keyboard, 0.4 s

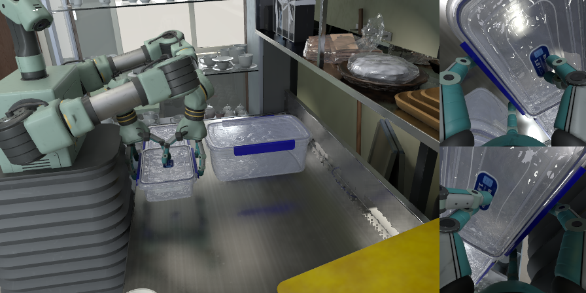R -263 545 1052, 22 97 3, -96 23 -14, 126, tips 0 -70 146, 61 37 146, -61 37 146. L -133 545 1046, -22 97 -4, -96 -23 -14, 126, tips 0 70 147, 61 -37 146, -61 -37 146. Base. Camera 645, -2 43 90, 100 5 0

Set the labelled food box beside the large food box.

R> d5 r82 s4 q2 x15 index 0 -1 0 middle 1 -2 0 L> d5 r82 s1 q1 x15 index 0 1 0 middle 0 1 0
